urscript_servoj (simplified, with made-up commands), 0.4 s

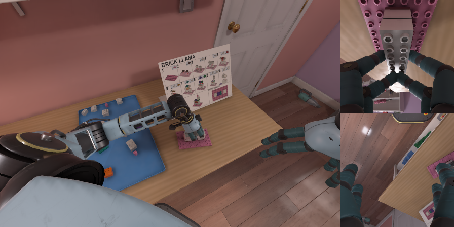R joints 101 53 -81 125 106 -100 -16, 359 -160 320, 0 0 -100, 0 100 0, 112, tips 19 -66 131, 19 66 131, -19 66 131, -19 -66 131. L joints 26 33 -43 103 -132 72 78, 483 89 61, 26 -39 -89, 82 57 -1, 24, tips 19 20 129, 19 -21 130, -19 -5 126, -19 5 126. Torso joints 729. Base. Camera 116 36 643, 54 30 -79, 48 -88 0
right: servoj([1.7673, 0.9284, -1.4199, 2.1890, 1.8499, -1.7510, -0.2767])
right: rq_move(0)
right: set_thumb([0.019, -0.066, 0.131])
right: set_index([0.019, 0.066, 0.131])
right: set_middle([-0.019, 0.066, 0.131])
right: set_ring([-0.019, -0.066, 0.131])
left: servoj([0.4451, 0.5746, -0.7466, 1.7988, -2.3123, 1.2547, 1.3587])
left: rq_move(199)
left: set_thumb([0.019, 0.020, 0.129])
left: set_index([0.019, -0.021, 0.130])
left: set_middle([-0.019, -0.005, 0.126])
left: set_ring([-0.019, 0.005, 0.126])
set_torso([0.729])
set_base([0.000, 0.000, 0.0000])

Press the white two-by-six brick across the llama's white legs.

right: servoj([1.7698, 0.9304, -1.4175, 2.1948, 1.8533, -1.7520, -0.2723])
left: servoj([0.4343, 0.5950, -0.7333, 1.8333, -2.2996, 1.2577, 1.3630])
left: rq_move(233)
left: set_thumb([0.019, -0.005, 0.118])
left: set_index([0.019, 0.020, 0.107])
left: set_middle([-0.019, 0.016, 0.111])
left: set_ring([-0.019, -0.018, 0.111])
set_base([0.000, 0.000, -0.0003])
